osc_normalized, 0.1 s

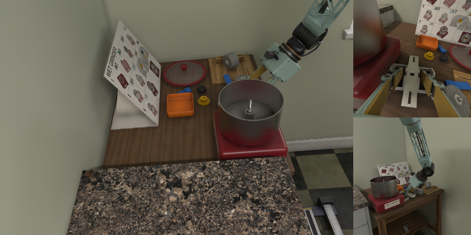R 833 398 40, -13 68 -72, 98 18 0, 68. Camera -89 592 850, 72 6 -69, -1 -100 -10

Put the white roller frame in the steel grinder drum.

[0.000, 0.000, 0.000, 0.000, 0.000, 0.000, 0.23]
